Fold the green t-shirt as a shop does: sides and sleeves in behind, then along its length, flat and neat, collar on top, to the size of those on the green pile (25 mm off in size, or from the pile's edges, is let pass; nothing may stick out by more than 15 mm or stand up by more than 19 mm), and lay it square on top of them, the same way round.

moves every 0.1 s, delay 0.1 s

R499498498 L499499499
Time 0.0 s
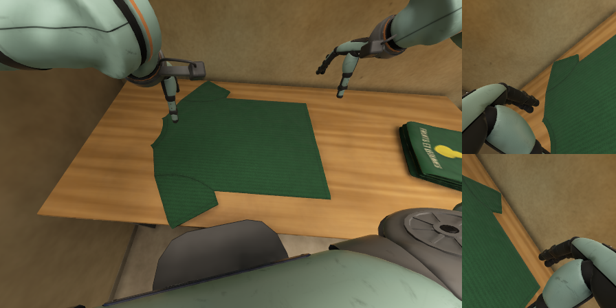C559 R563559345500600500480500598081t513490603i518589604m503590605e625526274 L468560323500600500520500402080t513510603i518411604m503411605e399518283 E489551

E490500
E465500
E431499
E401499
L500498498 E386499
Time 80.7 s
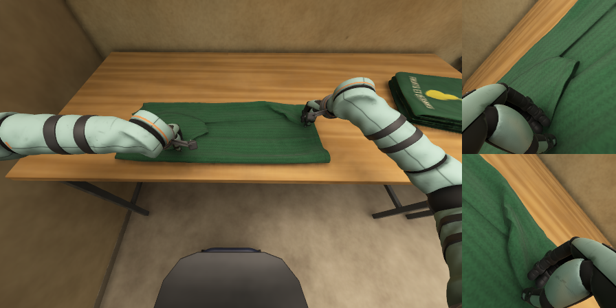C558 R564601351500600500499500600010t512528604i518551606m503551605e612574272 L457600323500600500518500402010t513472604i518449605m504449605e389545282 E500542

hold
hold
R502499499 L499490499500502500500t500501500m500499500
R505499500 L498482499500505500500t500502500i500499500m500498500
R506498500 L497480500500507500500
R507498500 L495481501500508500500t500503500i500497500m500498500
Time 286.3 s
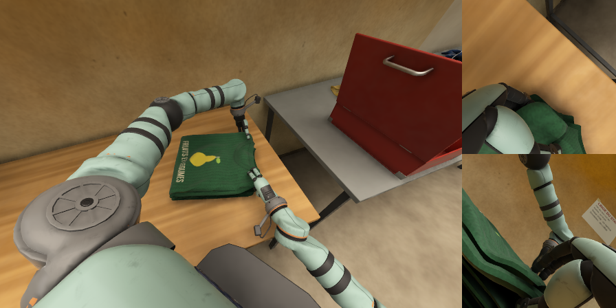C550 R509621322471565570475424560036t512515604i518564605m503564605e574618221 L507621375528561426521421443035t513484604i518437605m503436605e449560340 E533544

R507498483500497500500m500502500
R508498482500495500500
R509498481500494500500t500499500i500501500
R508497485501492500500 Lm500501500
R507496490500491500500t500498500i500501500m500501500
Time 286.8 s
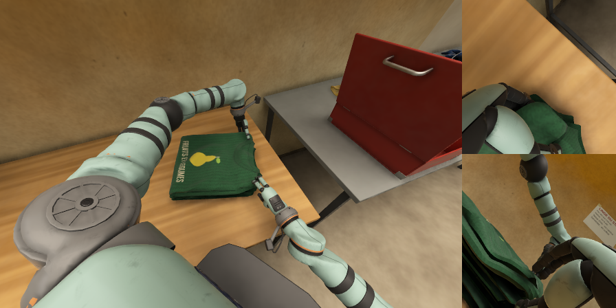C550 R513620313465565568470424557039t512514604i518565605m503566605e583616215 L507621375528561426521421443035t513484604i518437605m503436605e449560340 E533544

R506496494500491500500i500501500
R505497495500491500500i500501500
R506496496500491500500i500501500
R507495496500491500500t500499500i500502500m501501500 Lm500499500
R507496497500491500500
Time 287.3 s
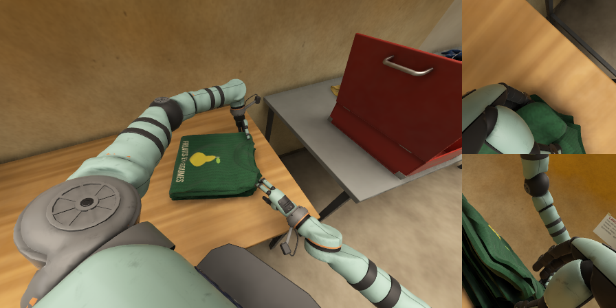C550 R516619310454565561460424551042t512512604i518566605m503566605e595608218 L507621375528561426521421443035t513484604i518437605m503437605e448560340 E533544

R507496498500491500500t500498500m500502500
R507496499500490500500
R507496500500490500500i500501500
R508495501500491500500m500501500 Lm500500501
R508495502500491500500t501499500i500501500m500501500
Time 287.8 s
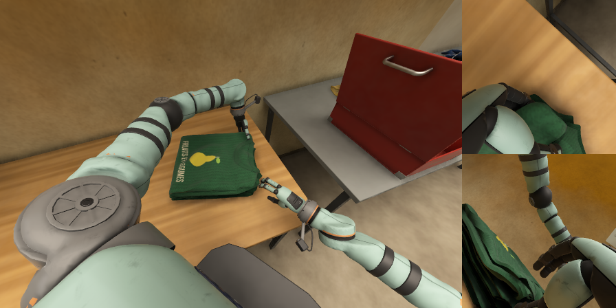C550 R519617309444565552452424543045t512510604i518568605m503568605e604598224 L506621375528561426521421443035t513484604i518437605m503436605e448560340 E533544

R508496502500491500500i500501500
R508496502500492500500t500499500i500501500m500501500
R509495503500492500500t500499500
R509496504500493500500t500499500i500501500m500501500 Lm500500499
R508496504500494500500t500499500
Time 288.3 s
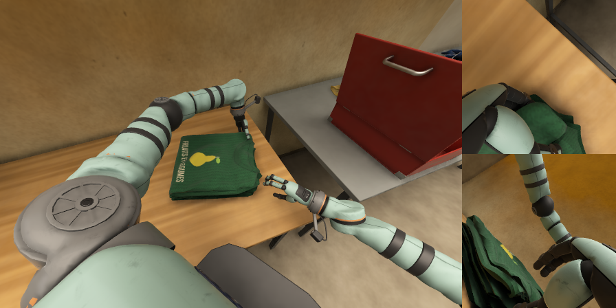C550 R524616311437565543446424535048t513509604i518569605m503569605e608588230 L506621375528561426521421442035t513484604i518437605m503437606e448560340 E533544

R507496504500494500500t500499500i500501500m500501500
R507496503500494500500
R506496503500495500500
R504497501
hold
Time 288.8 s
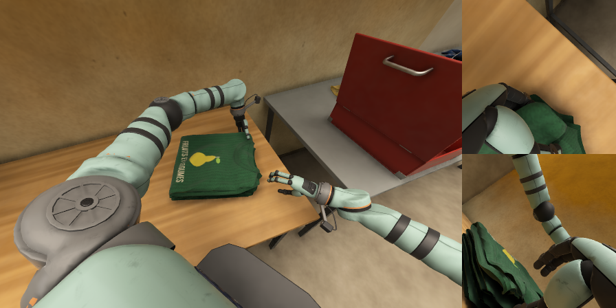C550 R527614313433565536443424530049t513509604i518570605m503570605e609583235 L506621375528561426521421443035t513484604i518437605m503437605e448560340 E533544

hold
hold
Lm501499500
hold
R499499500
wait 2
Lm499500500
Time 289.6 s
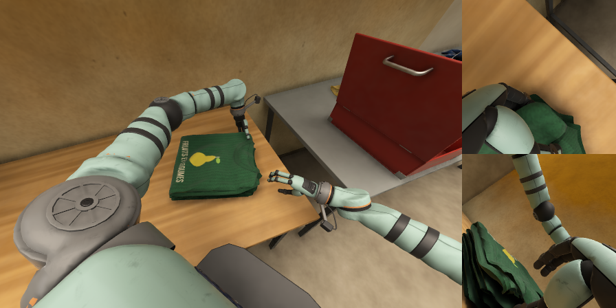C550 R527614313433565536443424530049t513509604i518570605m503570605e609583235 L506621375528561426521421443035t513484604i518437605m504436605e448560340 E533544

hold
Rt500501500i500499500
R499501500500499501500t500505500i500496500m500499500
R498504501501498502500t500502500i500497500m500498500
R497506501501498502500t500503500m500499500 Lm500500501
R497507502501498502500t501509499i500494500m500496500e491511503
R496507503501497502500t500504500i500496500m500496500
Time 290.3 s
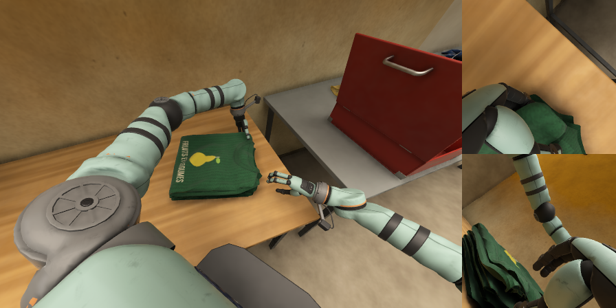C550 R526617314430562535444422528044t513512604i518567605m503569605e607585236 L506621375528561426521421442035t513484604i518437605m503436605e448560340 E533544

R495506503502497502500t500504500i500495500m500495500
R494506503502497503500t499503500i500496500m500495500
R493506504501497503500i500496500m500495500 Lm501500499
R492504504501497503500t500503500i500496500m500495500
R492503504501497502500t500503500i500496500m500495500
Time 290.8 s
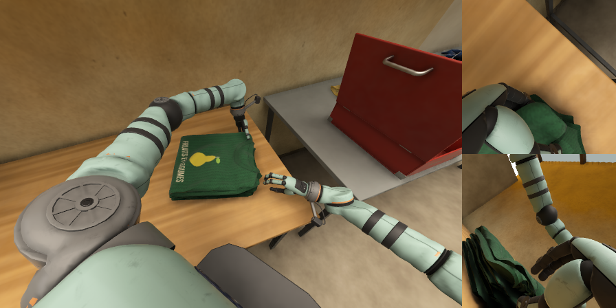C550 R523621317425558532447418522030t512518604i518560605m503562605e601590239 L506621375528561426521421442035t513484604i518437605m504436605e448560340 E533544

R491502504501499501500t500501500i500499500m500498500
R491501503t500505500i500497500m500499500
R490500502t500501500i500499500m500498500
R490500502t500502500m500499500
R491500502t501508498i500494499m500496499 Lm499500500
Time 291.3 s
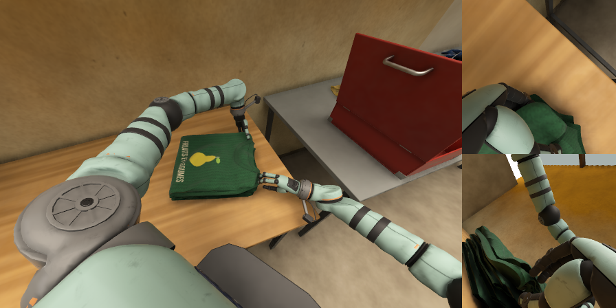C550 R517622319423556531448417520023t513522604i518556605m503558605e596592243 L506621375528561426521421442035t513484604i518437605m504436605e448560340 E533544

R492499501t500501500i500499500m501500500
Rt500507498i500496499m500498499
Rt499497501i500503501m500500501
R500498499 Lm500500501
hold
hold
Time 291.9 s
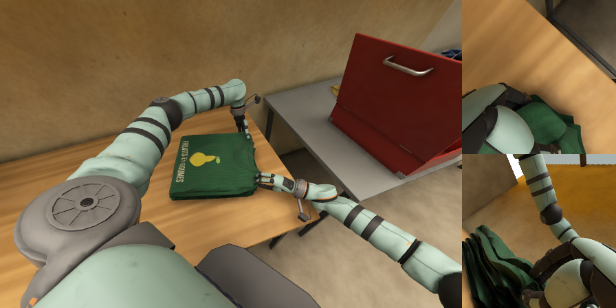C550 R514623320423556531448417521019t512524604i518556605m503556605e594593244 L506621375528561426521421443035t513484604i518437605m503436605e448560340 E533544

hold
Lm501500500
hold
hold
Lm500500499
hold
hold
hold
hold
hold
hold
hold
hold
Lm500499501
hold
hold
hold
hold
hold
hold
Lm500500499
hold
hold
hold
hold
hold
hold
Lm500500501
hold
hold
hold
hold
hold
hold
hold
hold
Lm500500499
hold
hold
hold
hold
hold
Lm500500501
hold
hold
hold
hold
Lm500499500
hold
hold
hold
hold
hold
Lm500500499
hold
hold
hold
hold
Lm500500501
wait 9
R500499499t500497500i500502500m500502500
R500500499
R500501499t501496500i500504500m500504500
Rt501498500i500502500m500502500
R499500500t500498500i500502500m500502500 Lm500500499
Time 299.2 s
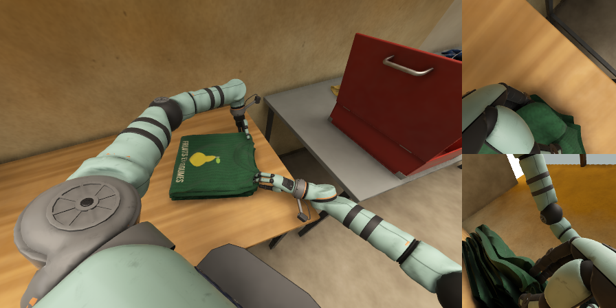C550 R514623320423556531448417521025t512521604i518558606m503558605e594593244 L506621375528561426521421443035t513484604i518437605m503437605e448560340 E533544

R497499501t500499500
R496498501
R497498500t500501500i500499500m500499500 Lt500498500i500502500m500502500
R498499500t500505499i500496499m500498499 Lt500495499i500504499m500501500
R498499500t500502500i500497500m500497500 L500499499t500499501i500502500m500501501
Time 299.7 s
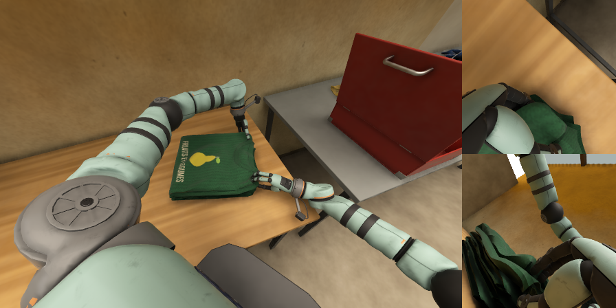C550 R513624321423556531448417521028t513519604i518560606m503560606e593593245 L506621375528561426521421443034t513484604i518437605m503437605e448560340 E533544

Rt500503499i500497499 L500500499499500500500t500501500m500499500
R499498499t501511497i499492498m500496499 L500500499t500495500i500504500m500502500
R499498500t502520494i499487496m500493498 L500500499t500498500i500502500m500502500
R499498500t502521493i499486496m500493497 L499500499t500496500i500505500m500504500
R499498499m500494498 L499500499t500497500i500504500m500504500
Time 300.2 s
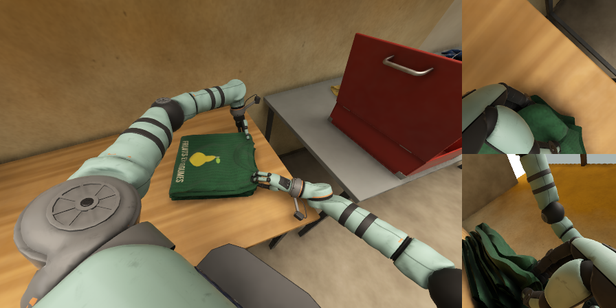C550 R512624322423556531448417521009t514531602i517550603m503555604e592593246 L506621375528561426521420443027t513480604i517441605m503439605e449560339 E533544

R499498499t501511496i500491497m500495499 L500499499499500500500i500505500m500504500
R499498500t501512495i500490496m500496499 L500499499t500497500i500505500m500504500
Ri500489496m500496499 L500500499t500497500i500505500m500504500
R499498499t501513495i500488496m500495499 L499500499t500497500i500505500m500504500
R498498499 L499500499499500499500t500497500i500505500m500504500
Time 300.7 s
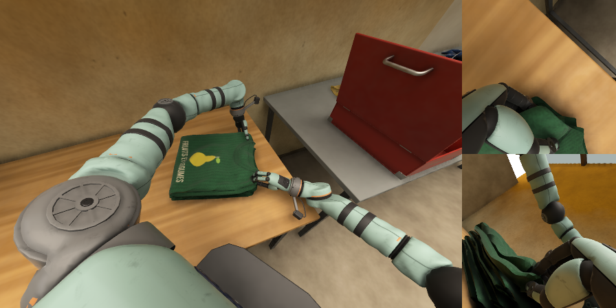C550 R512623322423556531448417521001t514536601i517549604m503549603e591593246 L506622376528560425521420444017t513476604i517448605m503445605e450561339 E533544

Rt501514494i499487495 Lt500496500i500505500m500504500
R499499500t501515493i498486495m501494498 L500500499i500506500m500504500
Lt500496500i500506500m500504500
Rt501516493 Lt500495500i500506499m500504500
R500498498i500486494 L500498498t500495500i500507498m500504500
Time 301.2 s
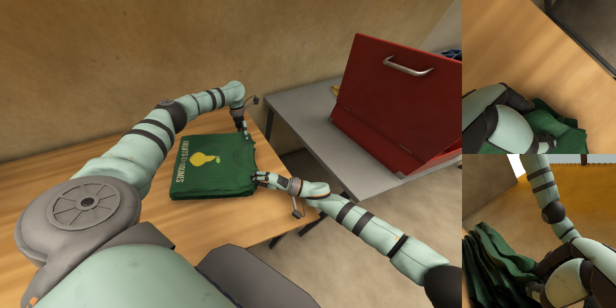C550 R511624322423556531448417521000t514535602i517548605m504548604e591594247 L506623376529559424521419445008t513473605i518454606m503451605e451562339 E533544

Rm500494498 Lt500494500i500507498m500504500
Ri500485494 Lt500497499m500505500
Rt502517492 Lm500505500
Li499502500m500506500
Rt501518492 Lm500507499
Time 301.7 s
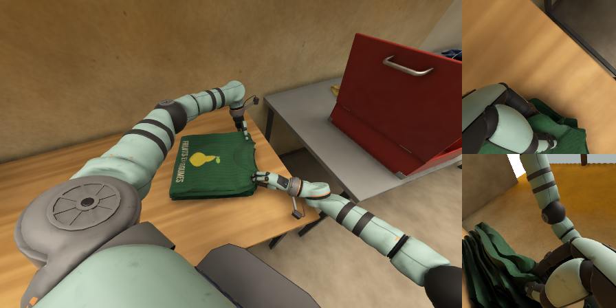C550 R511623322423556531448417521000t514535602i518548605m504547604e591594247 L506623376529559424521419445004t513474606i518458605m503456606e451562339 E533544

Rm500494497 Lt501486496i499507497m501504497
Lt502477492i498513494m501506496
Ri499485493 Lt503470487i498518491m501507494
Lt503470488i497516492
R501498499t502519491 Li496515492
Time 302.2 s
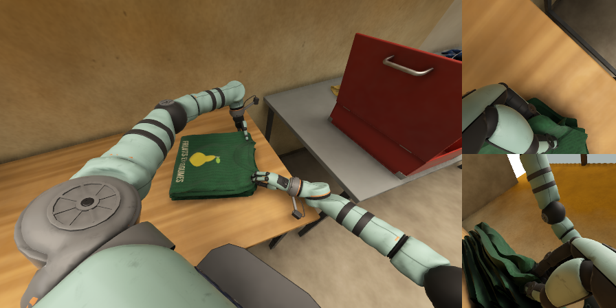C550 R511623322423556531448417521000t514535603i517548605m504547604e591594247 L506623376529559424521419445002t513474605i519461605m503458606e451562339 E533544

hold
R500498498 Li497517491m501508496
hold
hold
hold
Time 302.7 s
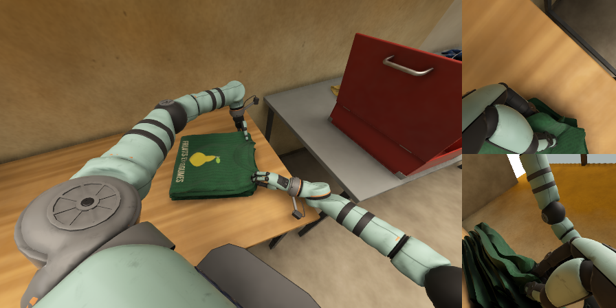C550 R511623322423556531448417521000t514535603i517548605m504547604e591593247 L506623376529559424521419445002t513472605i519458605m503457606e451562339 E533544

R501497498 L500497499
R501496497500501500500 L499495499
R501495496500502500500 L499494499
R502494495500503500500 L500494499
R502494494500503500500 L500494499499499500500
R501493494500503500500 L500493499
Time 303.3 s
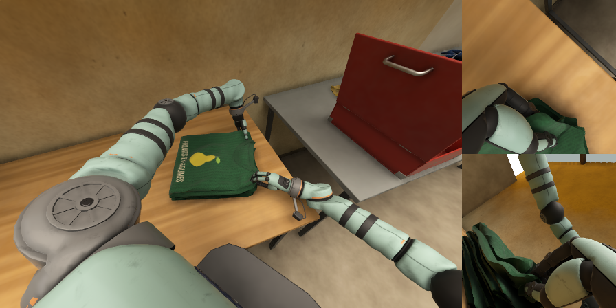C550 R512622321424557533448418522000t514535603i517548605m504547604e593594245 L505622376529559424521419445002t513472605i519458605m503457606e451561339 E533544

R502493495500503500500 L500493500
R502493494501503501500m500493497 L499493500500499500500
R501493494501503501500 L499493499
R502494494500503500500 L499493499500499500500
R502494495500503500500 L499494500
